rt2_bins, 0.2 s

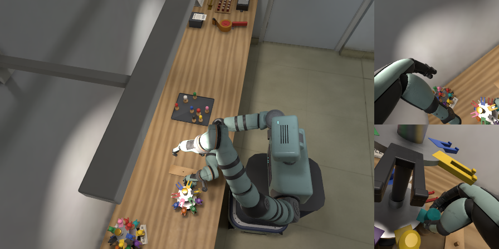R 514 92 105, 10 30 -95, 96 -27 1, 20, tips 13 22 105, 17 54 106, 3 55 106. L 487 113 641, 0 0 -100, -100 0 0, 81, tips 13 10 103, 18 -89 104, 3 -90 105. Base. Camera 405 470 1498, 11 -49 -87, -99 -11 -6

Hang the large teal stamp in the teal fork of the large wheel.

0 128 128 127 130 128 126 237 127 123 130 128 132 130 128 130 129 128 128 128 128 128 128 0 128 128 128 128 128 128 128 128 128 128 128 128
